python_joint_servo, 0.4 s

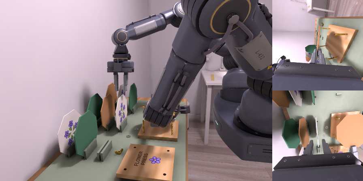R joints -14 54 13 64 -23 69 -59, 579 -10 1023, 0 15 -99, -100 0 0, 30. L joints 37 45 22 120 57 43 -67, 404 76 968, 15 -93 -32, 0 33 -94, 3. Torso joints 572. Base. Camera 299 776 1252, 25 -93 -28, -97 -24 -5
right.servo_j([-0.237, 0.940, 0.228, 1.115, -0.400, 1.200, -1.029])
right.gripper.move(0.030)
left.servo_j([0.647, 0.788, 0.383, 2.087, 1.003, 0.753, -1.178])
left.gripper.move(0.003)
torso.move(0.572)
base.move(0.000, 0.000, 0.000)

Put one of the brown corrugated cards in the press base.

right.servo_j([-0.233, 0.975, 0.220, 1.129, -0.408, 1.152, -1.021])
left.servo_j([0.660, 0.875, 0.372, 2.059, 1.001, 0.724, -1.238])
left.gripper.move(0.000)
